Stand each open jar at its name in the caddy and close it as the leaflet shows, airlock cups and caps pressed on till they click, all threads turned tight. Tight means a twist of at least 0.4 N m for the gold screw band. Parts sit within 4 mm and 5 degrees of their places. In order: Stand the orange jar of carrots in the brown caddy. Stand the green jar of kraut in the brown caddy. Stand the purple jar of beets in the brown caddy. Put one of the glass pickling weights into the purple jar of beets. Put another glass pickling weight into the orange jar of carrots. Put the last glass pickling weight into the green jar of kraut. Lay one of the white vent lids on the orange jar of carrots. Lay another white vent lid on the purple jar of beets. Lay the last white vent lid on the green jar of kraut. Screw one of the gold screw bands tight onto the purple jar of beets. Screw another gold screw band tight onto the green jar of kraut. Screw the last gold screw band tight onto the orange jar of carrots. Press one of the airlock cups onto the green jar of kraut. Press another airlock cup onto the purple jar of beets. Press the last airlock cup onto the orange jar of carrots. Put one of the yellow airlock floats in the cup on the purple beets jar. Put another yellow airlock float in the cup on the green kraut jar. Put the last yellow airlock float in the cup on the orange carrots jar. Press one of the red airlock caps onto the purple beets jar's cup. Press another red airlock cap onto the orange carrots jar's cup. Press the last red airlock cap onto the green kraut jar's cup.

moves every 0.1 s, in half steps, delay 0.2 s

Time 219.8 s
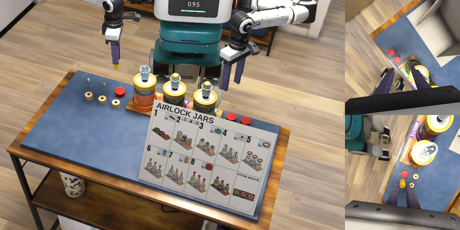C546 R458777587499600500492500400020e402723635 L567782552499600495432496427057e630724595

R565432459e556440450 L518606502504484499500e515540499
R568436458e561444454 L510594501503490499500e508536496
R568442458e563454454 L504580501502494501500e504532495
R561462460e557468459 L502558501
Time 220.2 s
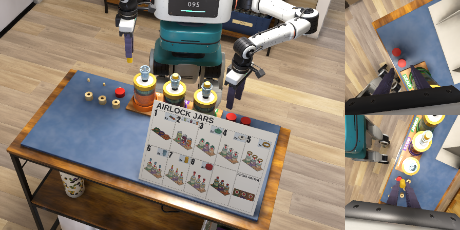C546 R473762578499600500492500400020e415710623 L572805553500600500443500418057e634733595

R552486467e545480467 L500536500
R531508479 L500520500
R512522491 L498508499
R501520498
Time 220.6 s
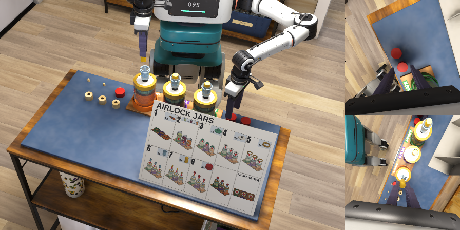C546 R484757571499600500492500400020e425705615 L572814553500600500444500417057e634737594

R500510500
hold
hold
hold
